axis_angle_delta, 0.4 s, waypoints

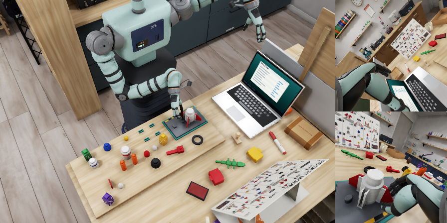R 396 -19 61, 37 16 -92, 59 -80 9, 29, tips 13 19 104, 19 61 104, 2 59 105. L 438 340 440, 0 0 -100, -100 0 0, 81, tips 13 10 103, 18 -89 104, 3 -90 105. Base. Camera 1097 -550 1254, -51 32 -80, 56 83 -2

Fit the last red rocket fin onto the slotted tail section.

right position: 1.0 -3.7 4.3; rotation: 0.02 0.08 -1.00 1.5; gripper: 3.3; thumb: 0.0 -0.2 0.0; index: -0.1 0.1 0.1; middle: 0.0 0.2 0.0
left rotation: 1.00 -0.01 0.00 0.1
base: 0.0 0.0 0.0
